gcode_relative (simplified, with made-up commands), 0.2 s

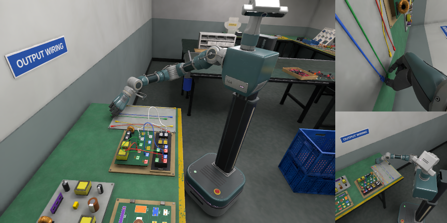R 616 -416 820, 49 -41 -77, 65 76 1, 9, tips 15 30 124, 15 64 126, 6 43 75, -10 40 66, -22 39 59. Base. Camera 942 457 1425, -55 -64 -54, -78 62 5

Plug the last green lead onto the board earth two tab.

G91 G1 X4.1 Y-2.9 Z-4.0 A1.0 B-0.9 C-0.2 S9.0
